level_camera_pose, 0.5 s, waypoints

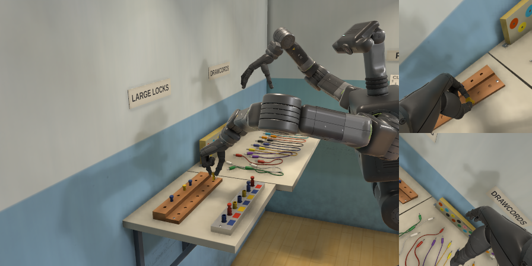R 237 258 1585, 0 100 0, -96 0 28, 96, tips 15 -12 123, 21 106 124, 4 106 125, -13 107 122, -28 104 102. L 29 503 1239, -2 100 1, 91 2 -42, 1, tips 15 -35 124, 17 -57 125, 7 -43 68, -9 -40 60, -21 -39 55. Base. Camera 583, -1 28 96, 100 4 0
R559565646500600500404500528096t500500500i500500500m500500500r500500500l500500500 L507626560498600501591502458001t500500500i500500500m500500500r500500500l500500500 B500500500

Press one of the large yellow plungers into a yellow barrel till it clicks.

L530626543497600501591503460000t501490497i501510497m500499496r500499498l500499498
